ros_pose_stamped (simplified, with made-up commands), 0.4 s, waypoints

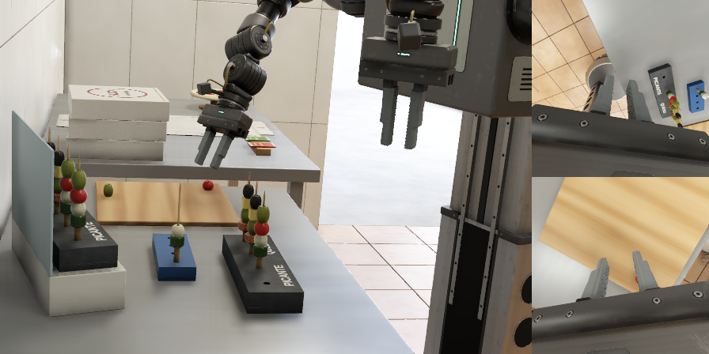R 297 -453 86, 47 17 -87, 34 -94 0, 35. L 420 300 299, 0 0 -100, 57 -82 0, 20. Camera 1108 1099 490, -51 -83 -24, -86 51 7
right_pose: {position: {x: 0.2970, y: -0.4530, z: 0.0862}, orientation: {x: -0.951, y: -0.167, z: -0.255, w: 0.046}}
right_gripper: {position: 0.0353}
left_pose: {position: {x: 0.4196, y: 0.2997, z: 0.2991}, orientation: {x: 0.954, y: 0.299, z: 0.000, w: 0.002}}
left_gripper: {position: 0.0201}

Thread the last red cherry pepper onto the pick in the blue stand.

right_pose: {position: {x: 0.2715, y: -0.4903, z: 0.0669}, orientation: {x: -0.951, y: -0.168, z: -0.254, w: 0.046}}
left_pose: {position: {x: 0.4205, y: 0.2997, z: 0.2987}, orientation: {x: 0.954, y: 0.299, z: 0.000, w: 0.002}}
